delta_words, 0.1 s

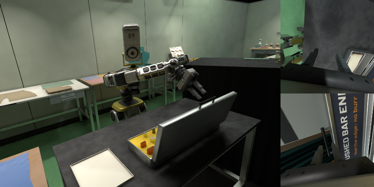R 269 257 730, 49 57 -66, -34 82 46, 29. L 263 376 1257, 9 99 -13, 59 -15 -79, 59. Base. Camera 557, -2 31 95, 100 6 0

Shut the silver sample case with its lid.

R right 3 down 1 near 5 tipaway 0 L left 1 up 2 away 7 tipaway 1 B500500500
